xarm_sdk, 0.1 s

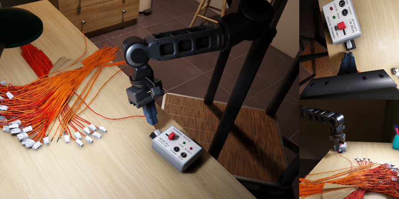R 404 578 40, -33 19 -92, 69 72 -9, 1. Camera 388 1179 697, 4 -72 -69, -98 -15 10
arm.set_servo_cartesian([404.5, 578.2, 39.6, -174.2, -21.6, 134.1])
arm.set_gripper_position(6)

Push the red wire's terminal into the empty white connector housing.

arm.set_servo_cartesian([403.4, 579.1, 39.4, -174.2, -21.6, 134.1])
arm.set_gripper_position(0)
